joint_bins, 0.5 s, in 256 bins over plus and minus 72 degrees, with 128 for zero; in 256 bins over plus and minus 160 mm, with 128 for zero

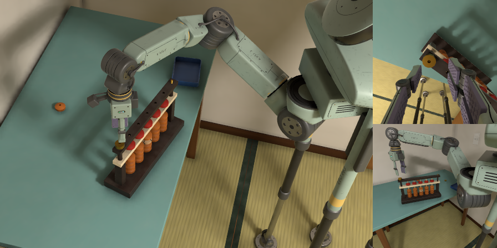R joints 53 115 -81 87 -65 100 41, 747 -45 1010, 0 0 -100, -4 -100 0, 44. Torso joints 608. Base. Camera 886 1045 2300, -19 -63 -75, -98 21 7

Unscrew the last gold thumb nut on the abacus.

125 128 127 126 128 128 132 94 128 128 128 128
